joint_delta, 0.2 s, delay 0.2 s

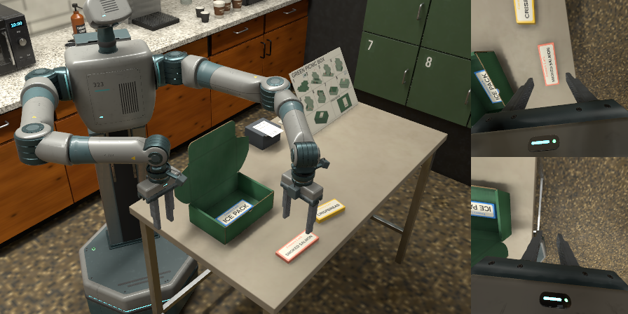R joints 94 8 -92 80 94 -89 -135, 643 40 162, 0 0 -100, 45 -89 1, 39. L joints 93 41 -99 57 95 -86 -53, 750 445 124, 0 0 -100, 93 38 0, 85. Torso joints 719. Base. Camera 1730 -139 1155, -77 29 -57, 35 94 1

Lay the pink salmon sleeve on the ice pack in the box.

R500500500499500500499500 L475504501497494522496500 B500500500
